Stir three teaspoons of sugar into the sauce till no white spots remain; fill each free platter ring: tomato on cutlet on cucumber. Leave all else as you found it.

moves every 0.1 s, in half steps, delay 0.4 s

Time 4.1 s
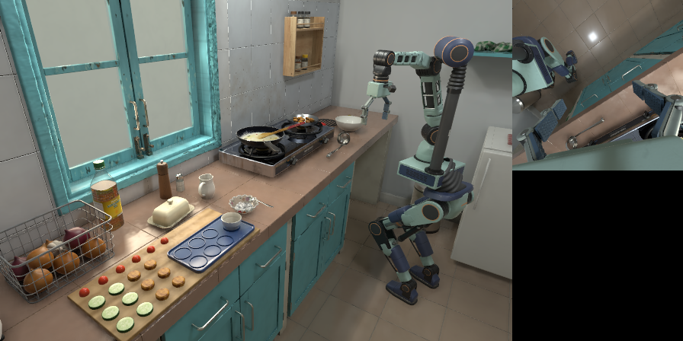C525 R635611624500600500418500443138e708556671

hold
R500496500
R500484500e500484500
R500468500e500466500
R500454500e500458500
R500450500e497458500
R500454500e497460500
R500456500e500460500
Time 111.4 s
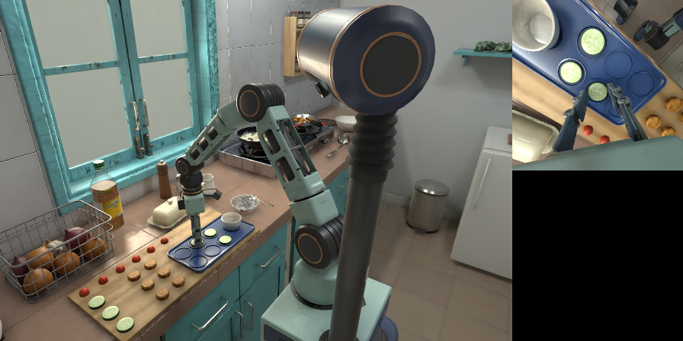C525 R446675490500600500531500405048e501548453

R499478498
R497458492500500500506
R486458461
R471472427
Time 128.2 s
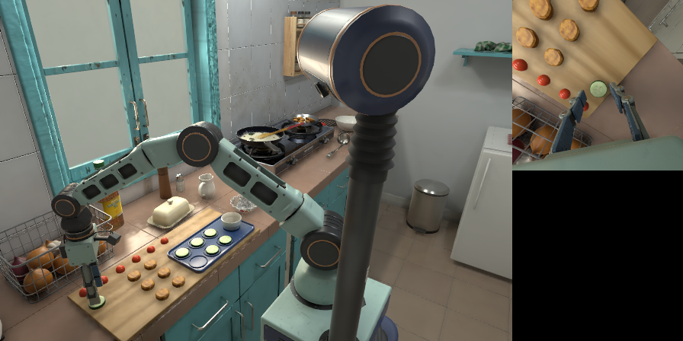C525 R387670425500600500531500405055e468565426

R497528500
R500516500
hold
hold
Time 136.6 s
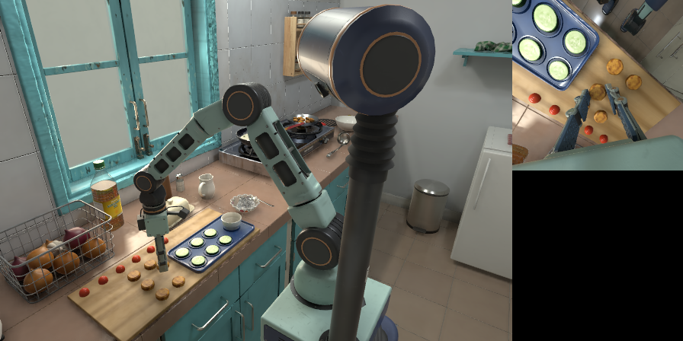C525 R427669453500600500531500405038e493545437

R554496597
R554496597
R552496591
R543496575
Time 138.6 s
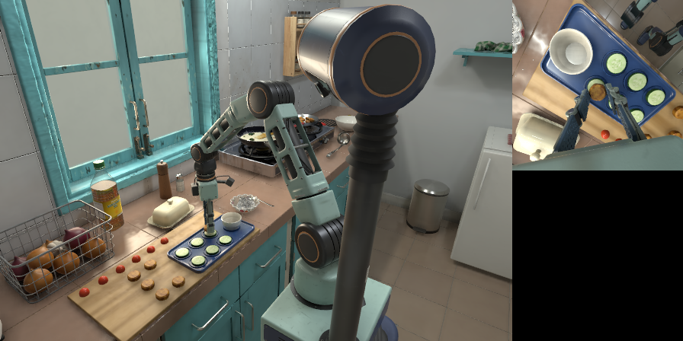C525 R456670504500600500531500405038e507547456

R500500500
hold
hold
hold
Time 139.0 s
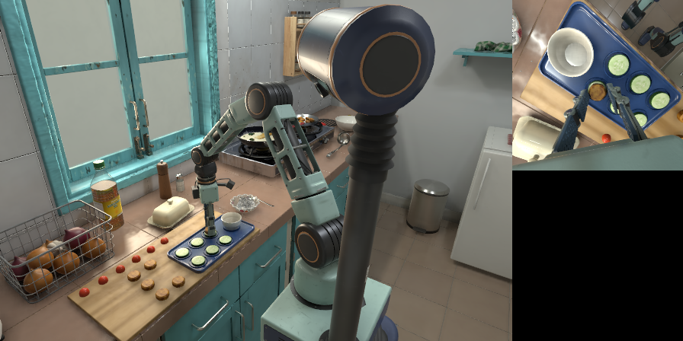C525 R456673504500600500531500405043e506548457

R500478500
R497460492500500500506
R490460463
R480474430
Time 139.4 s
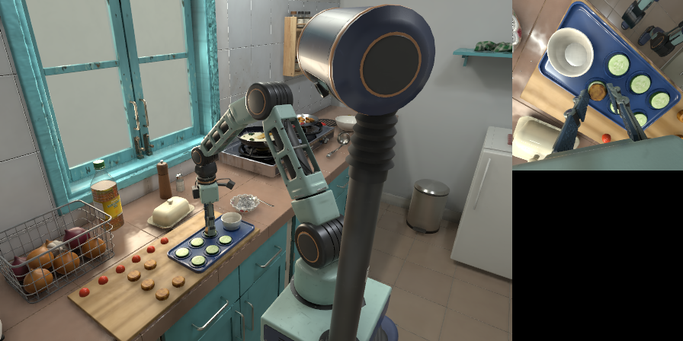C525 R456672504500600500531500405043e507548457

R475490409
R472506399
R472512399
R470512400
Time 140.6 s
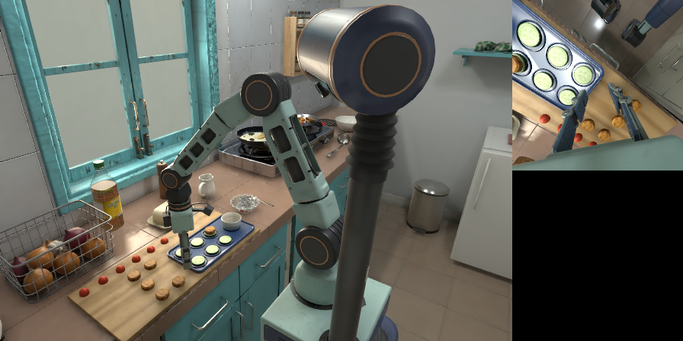C525 R443669454500600501531501405049e504539435

hold
hold
hold
R499514498
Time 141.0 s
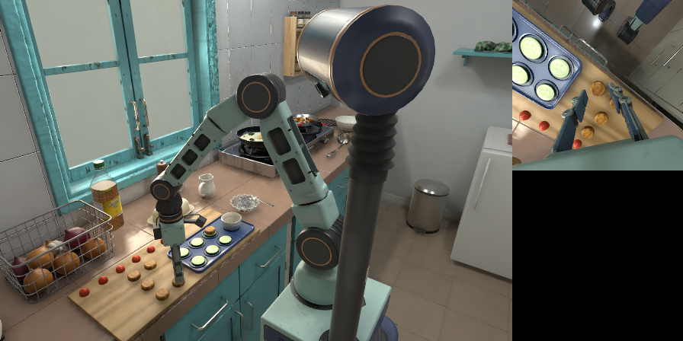C525 R440670444500600500531500405049e501539431

R497526500
R499530498
R500526500
R502516499
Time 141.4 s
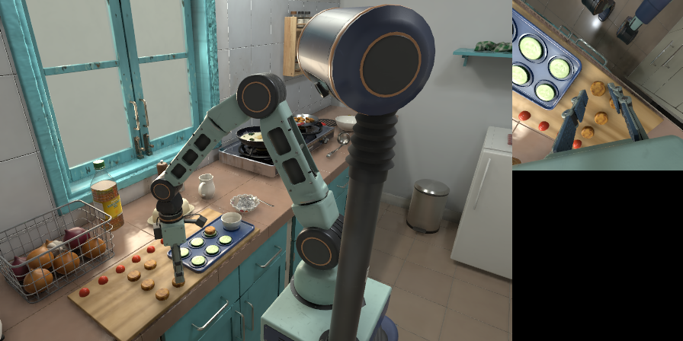C525 R440670444500600500531500405049e502539431

hold
R500500500
R498500501500500500488
hold
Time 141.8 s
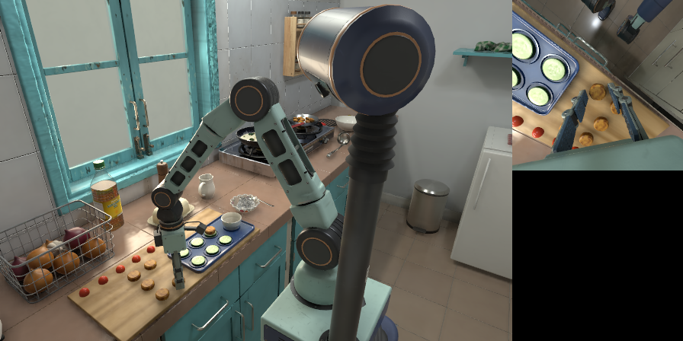C525 R440677444500600500531500405049e498541433

hold
hold
hold
hold
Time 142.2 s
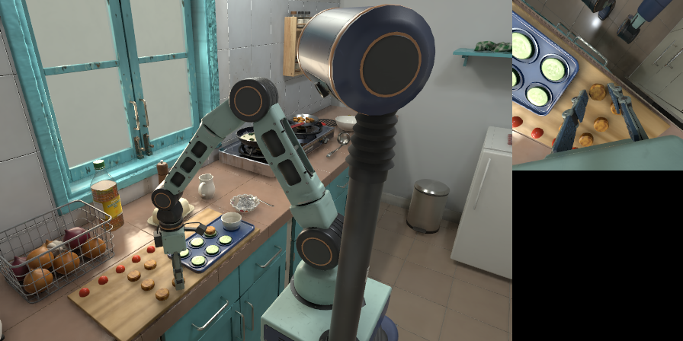C525 R440677444500600500531500405044e497541433

R501480502
R505460506
R519454528
R533460555
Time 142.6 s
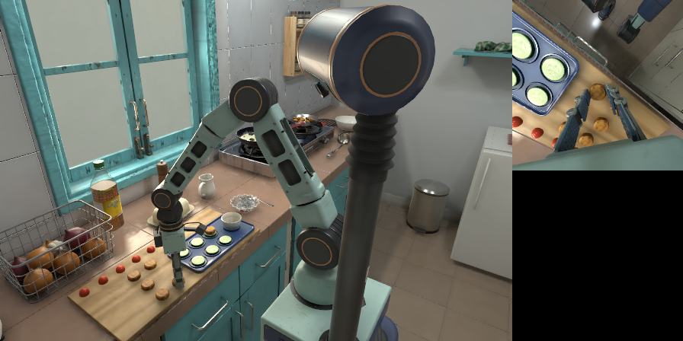C525 R440677444500600500531500405037e497541433

R546478575
R552494583
R556502588
R556500588
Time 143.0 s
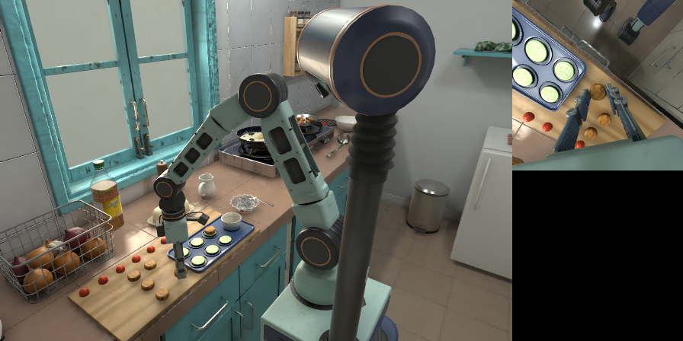C525 R443669448500600500531500405037e503539432

R557500590
R553502585
R542502566
R530502547
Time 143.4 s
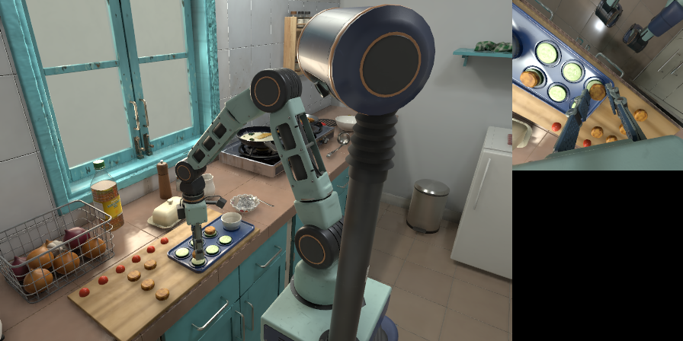C525 R454667467500600500531500405037e510537436

R512500523
hold
hold
hold
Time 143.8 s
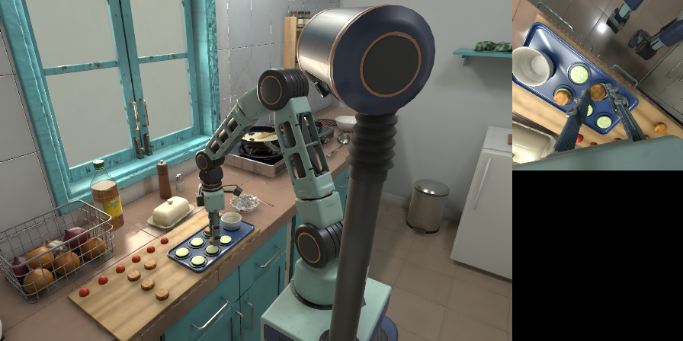C525 R464667483500600499531500405037e514538442

R500500500
hold
hold
R510502513
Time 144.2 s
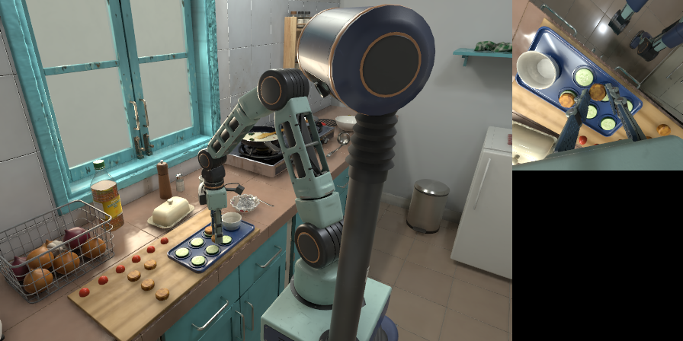C525 R465667485500600500531500405037e514538444

R519504526
R525506534
R525508534
R516514525
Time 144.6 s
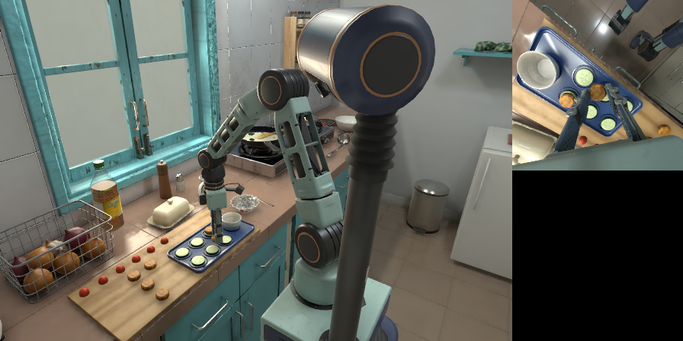C525 R465668485500600500531500405037e514538443

R508518514
R504516505
R503512500500500500506
hold
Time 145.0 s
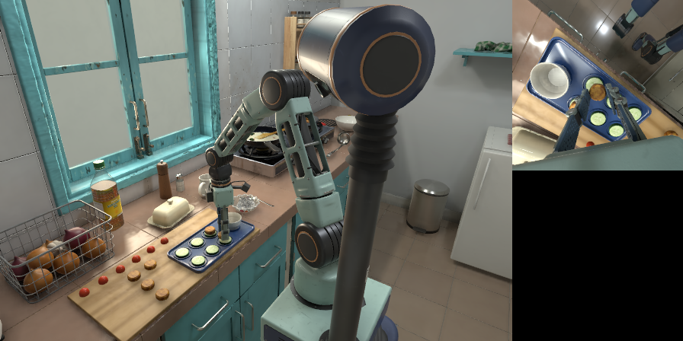C525 R470669493500600500531500405037e515539447

R500502500
hold
hold
hold
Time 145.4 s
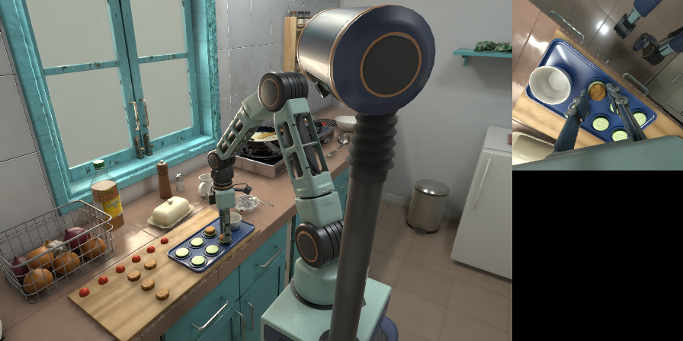C525 R471672494500600500531500405043e514540449

R497478500
R492458496500500500506
R463460480
R431478464
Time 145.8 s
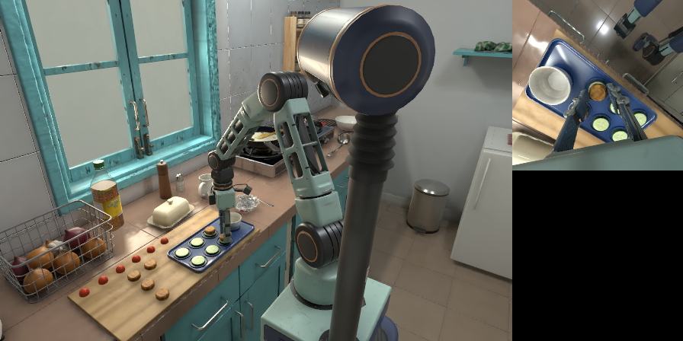C525 R471672494500600500531500405043e514541449

R410494452
R405506449
R403512450
R403512450
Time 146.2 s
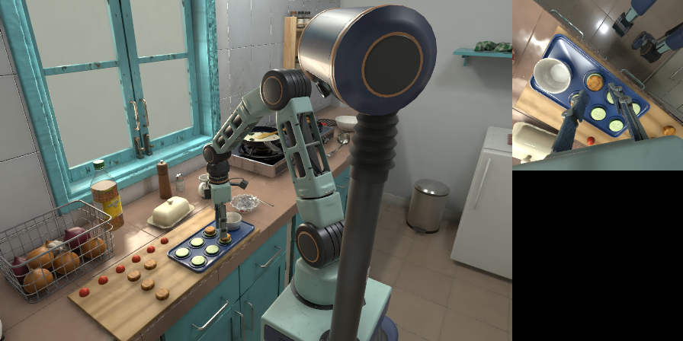C525 R465665491500600500531500405049e515539446

R403512450
R403512450
R402512448
R405510449
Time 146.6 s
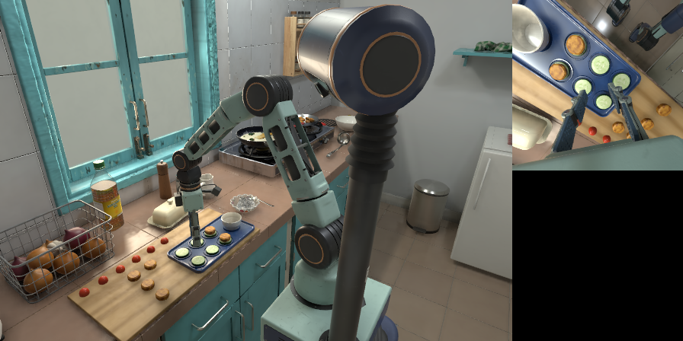C525 R444667479501600500531500405049e505542445

R425508459501500502500
R447506472
R472504486
hold
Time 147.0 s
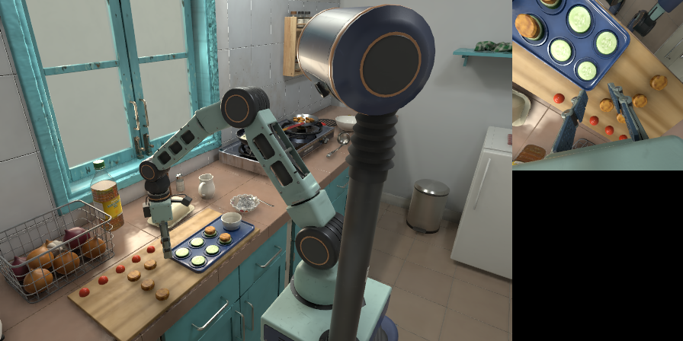C525 R423669468501600500531499405049e492548444

hold
hold
hold
hold
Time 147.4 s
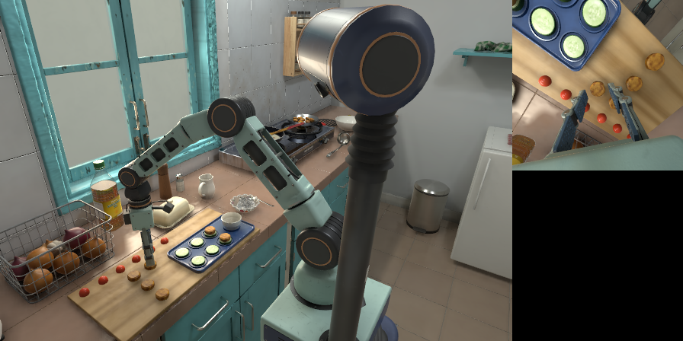C525 R413670462501600500531500405049e484553442

R500512500
R497526500
R497532500
R497528500
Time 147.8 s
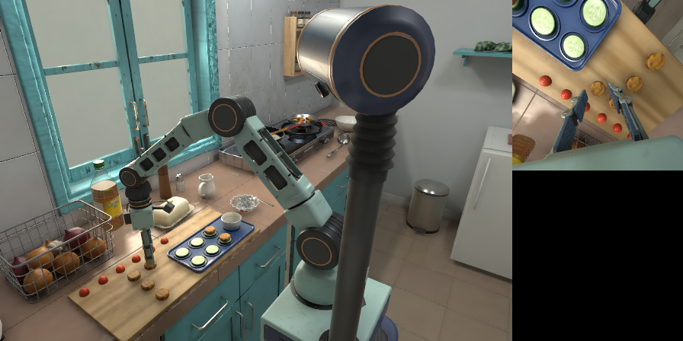C525 R414670463500600500531500405049e485553442

R500516500
hold
hold
R500498500500500500488
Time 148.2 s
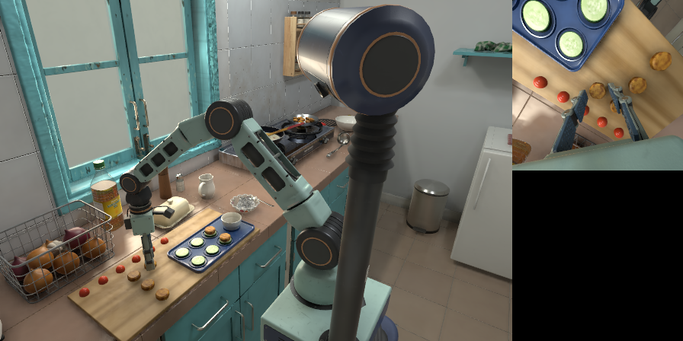C525 R413675462500600500531500405049e483555443

hold
R500500500
hold
hold
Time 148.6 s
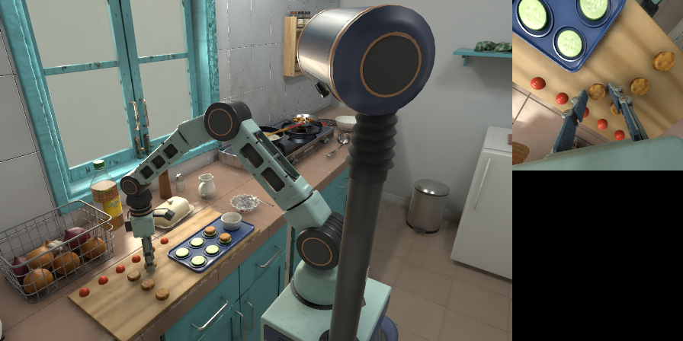C525 R413677462500600500531500405049e482556443

hold
R500484500
R505464504
R525454517
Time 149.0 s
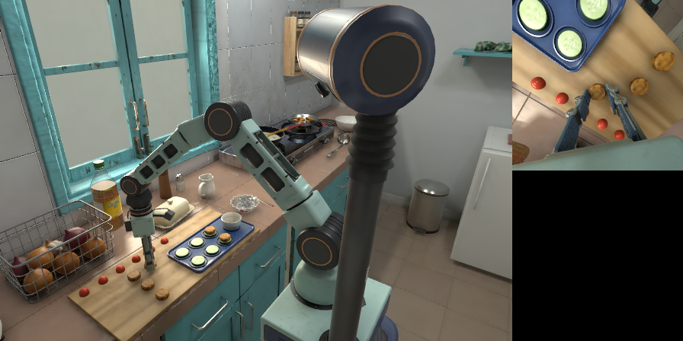C525 R413677462500600500531500405037e482556443

R545458531
R565474544
R577492550
R579500553
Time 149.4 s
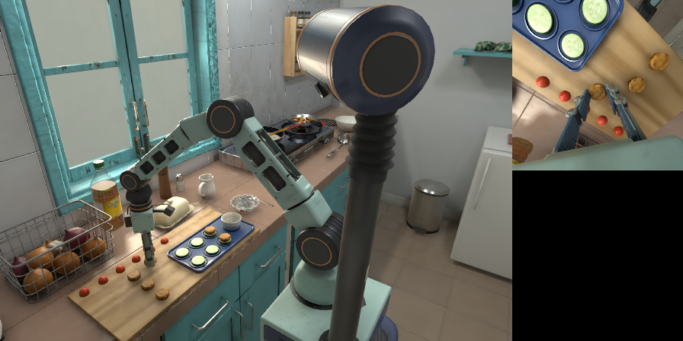C525 R414672463500600500531500405037e484554442

R577502550
R561502539
R539500526
R520500513
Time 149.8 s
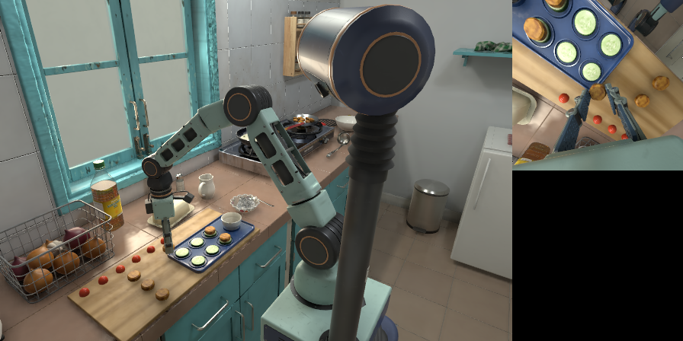C525 R429667473500600500531500405037e494547444

hold
R501500502
hold
hold
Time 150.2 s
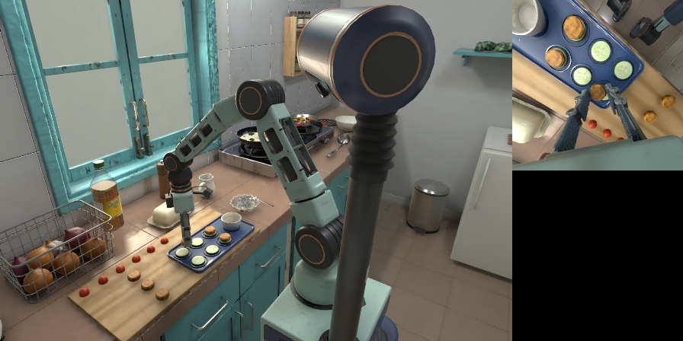C525 R440667481500600500531500405037e501544446

hold
R507502512
R517504527
R525506537
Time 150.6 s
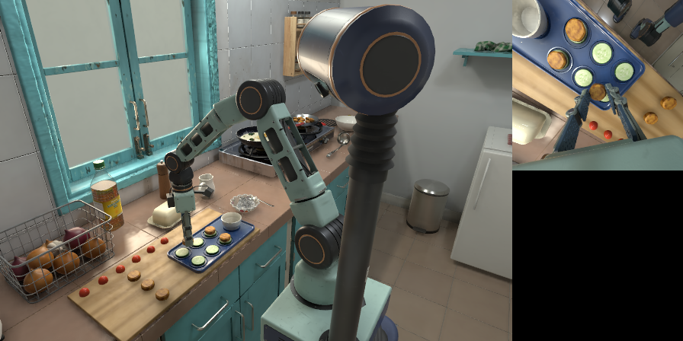C525 R441667481500600500531500405037e501544446

R523508538
R519514528
R509518516
R504516505
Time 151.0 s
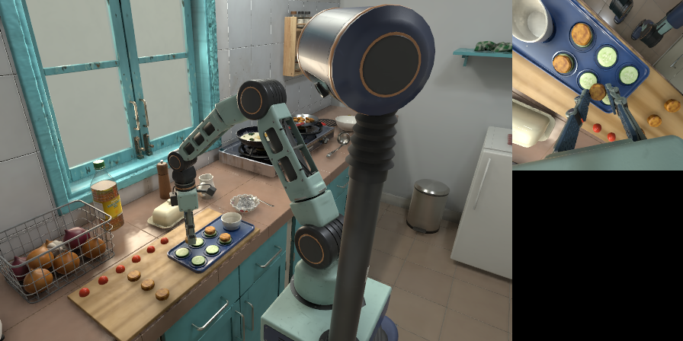C525 R443668485500600500531500405037e502545448

R500512500500500500506
R499508498
hold
R500500500
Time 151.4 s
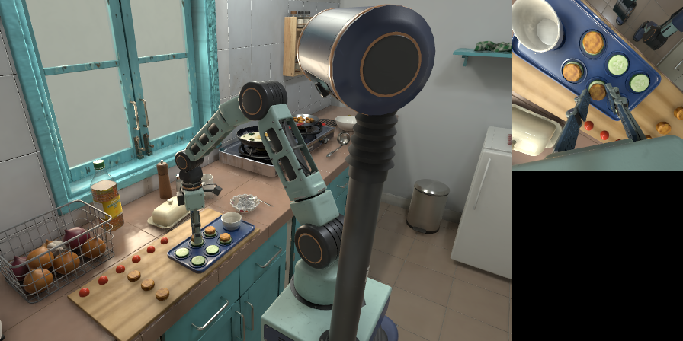C525 R446671490500600500531500405037e503546451

hold
hold
R500480500
R497460492500500500505
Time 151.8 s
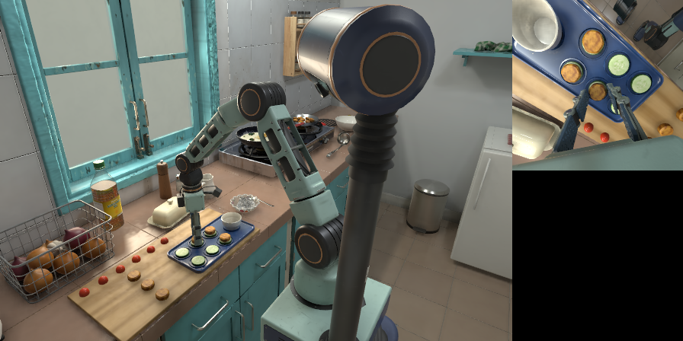C525 R446673490500600500531500405043e502547452

R490460463
R482474432
R476492411
R474504402
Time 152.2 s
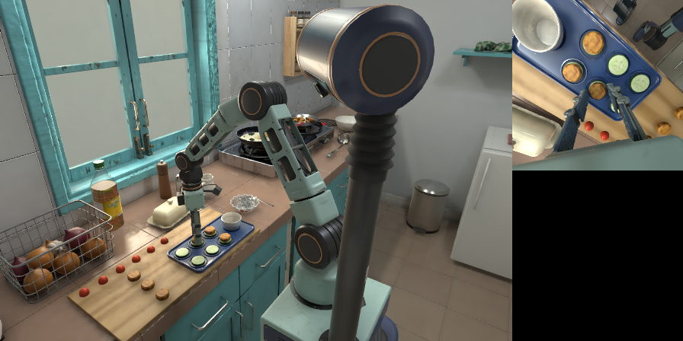C525 R446670490500600500531500405043e503546451

R473512400
R473512400
R473510400
R474512397
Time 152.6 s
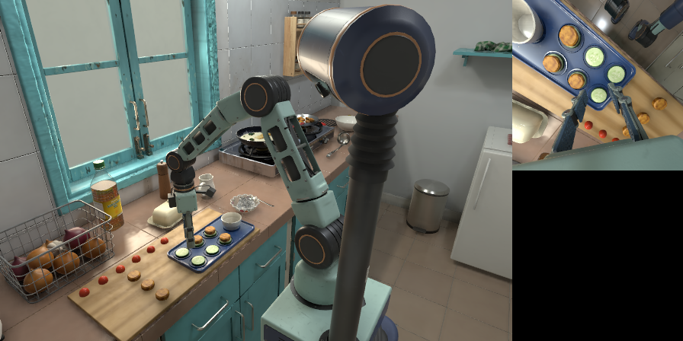C525 R442665474500600500531500405048e504542443

R472512399
R476512403
R480510423
R485506446
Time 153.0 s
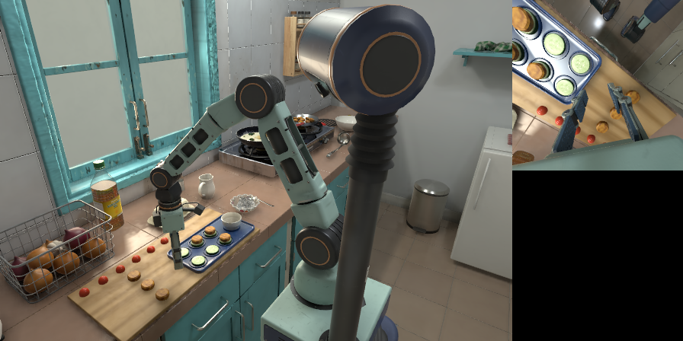C525 R437668452500600500531500405048e501540435

R493502473
hold
hold
R498500501
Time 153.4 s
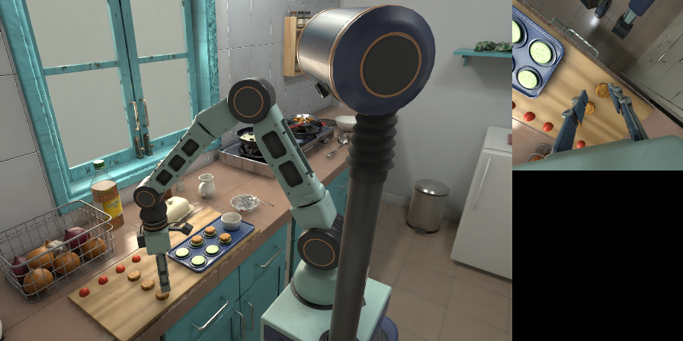C525 R432670433500600500531500405048e497541429

hold
hold
hold
R497514500
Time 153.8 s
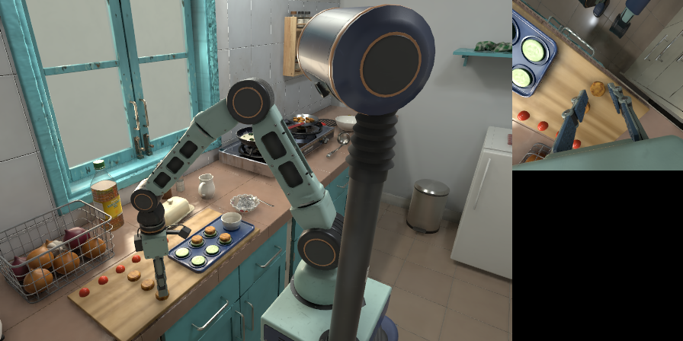C525 R432670431500600500531500405048e496541428

R496526498
R497530500
R500526500
R500516500
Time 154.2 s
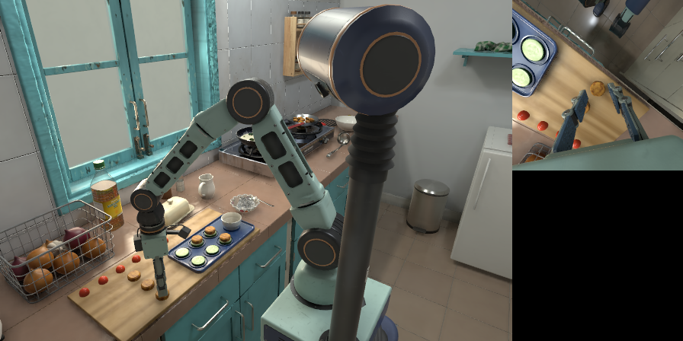C525 R431670431500600500531500405048e496541428

hold
hold
R499500498500500500489
R499500498
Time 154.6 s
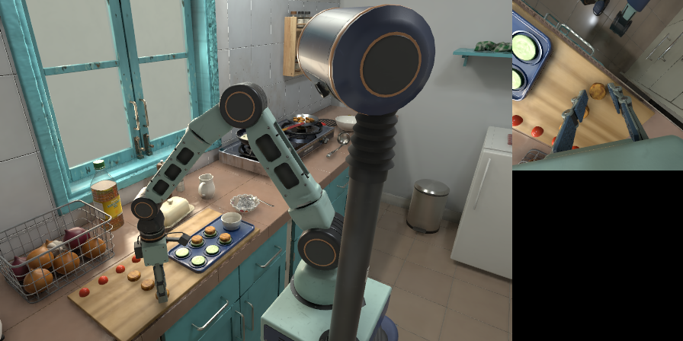C525 R431677431500600500531500405048e492543429

hold
hold
hold
hold
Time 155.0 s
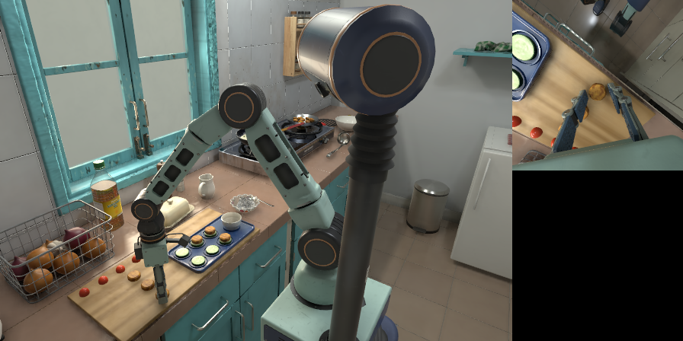C525 R431677431500600500531500405046e491544429

R501480502
R505460506
R519454528
R532460553
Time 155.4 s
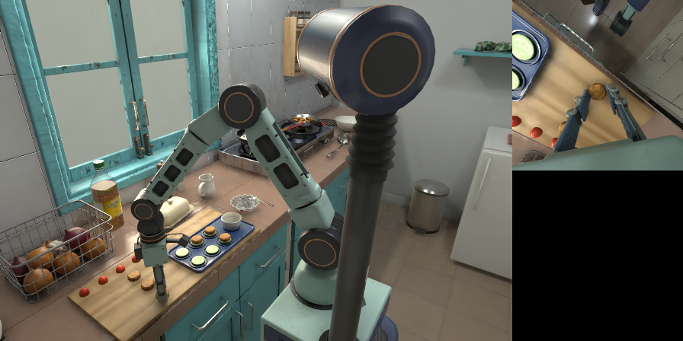C525 R431677431500600500531500405037e491544429

R545478574
R552494583
R554502587
R554502589
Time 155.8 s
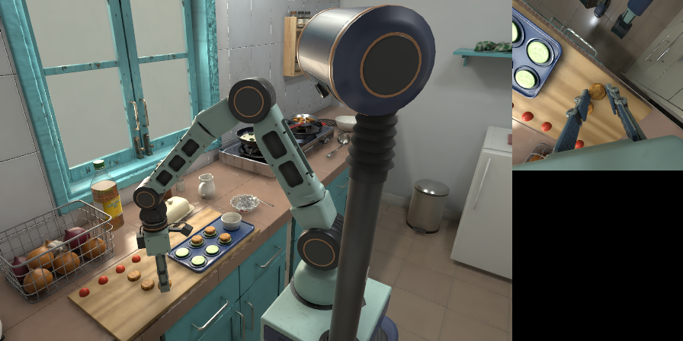C525 R433669435500600500531500405037e497540428

R553500588
R552500583
R542502566
R529502546
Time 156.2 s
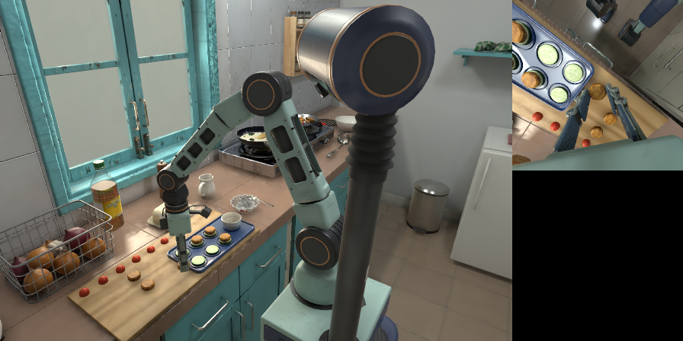C525 R444667454500600500531500405037e505538433

R514500522
hold
hold
hold
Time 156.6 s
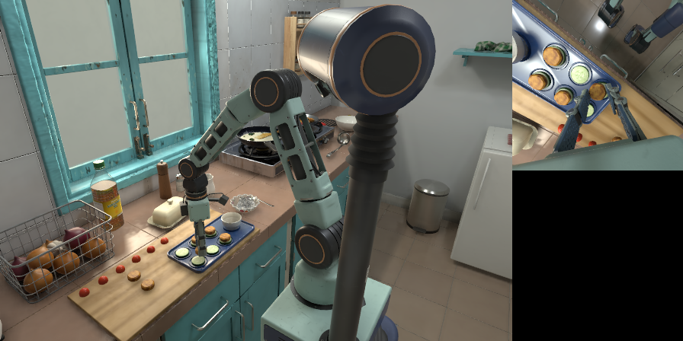C525 R454668470500600499531499405037e509538438

hold
R507502512
R516504525
R522506536
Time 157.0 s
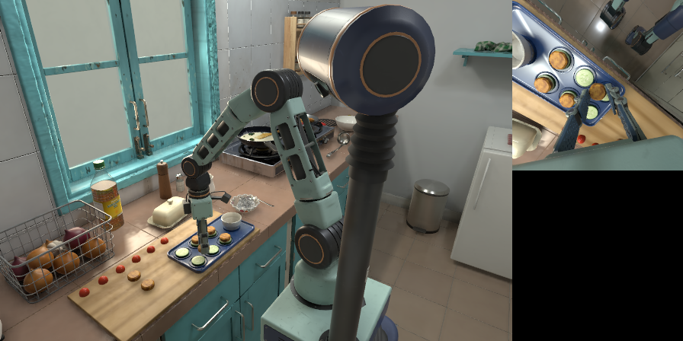C525 R455667472500600500531500405037e510538439

R522508536
R515514524
R508518511
R504516505
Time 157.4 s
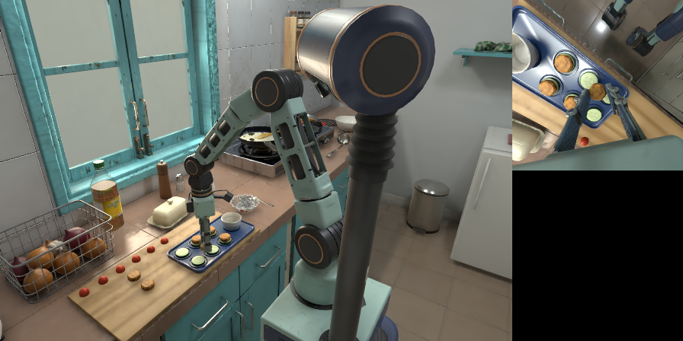C525 R457668475500600500531500405037e510538440

R501512502500500500505
R500508500
hold
hold
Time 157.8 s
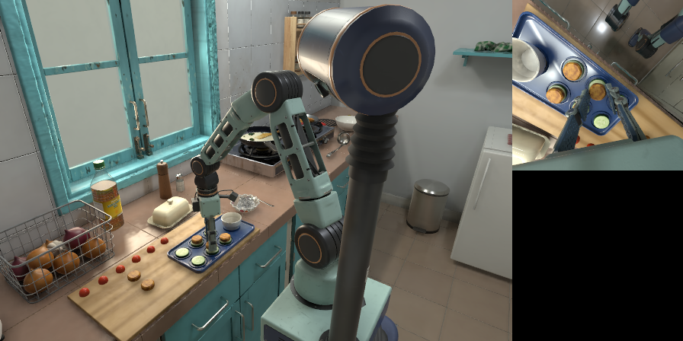C525 R460671480500600500531500405037e510539443

hold
hold
R499480498
R495462496500500500506
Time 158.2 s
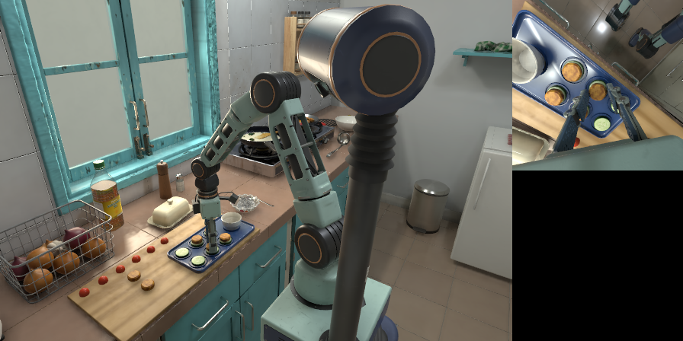C525 R460673480500600500531500405043e510540444

R476462478
R452472456
R434490442
R430506435
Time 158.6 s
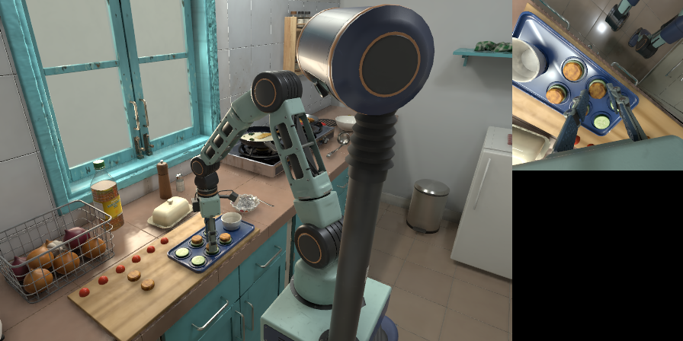C525 R460670480500600500531500405042e510539443

R424512432
R423512430
R427512432
R428512434
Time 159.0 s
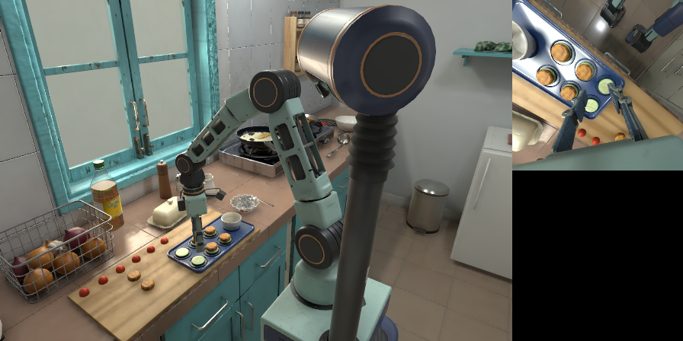C525 R449665470500600500531500405049e509538439

R427512435
R427512435
R445510449501500502500
R464506465
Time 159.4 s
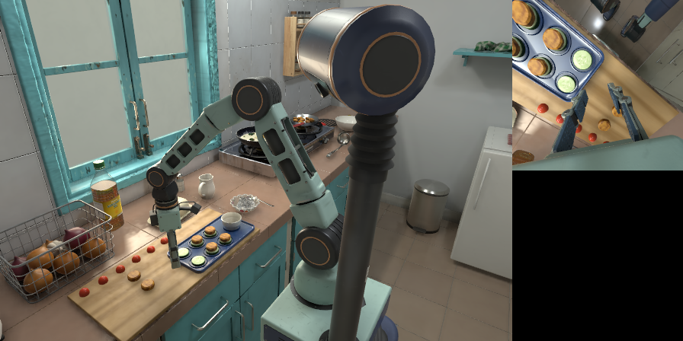C525 R433668455501600500531500405049e499542436

R481502482
hold
hold
hold
